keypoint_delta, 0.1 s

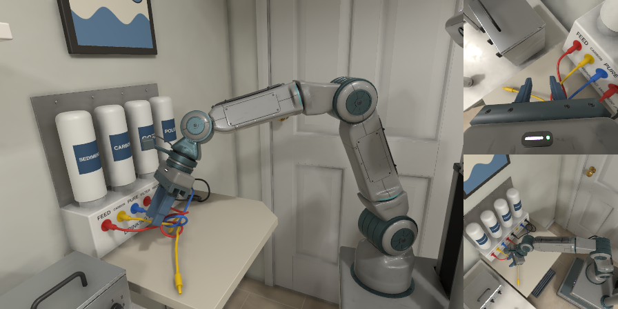R -194 310 569, -49 82 -29, -52 -1 86, 36. Base. Camera 424, -2 29 96, 100 6 0

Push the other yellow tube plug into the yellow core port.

R506503499522500488507500477 B500500500
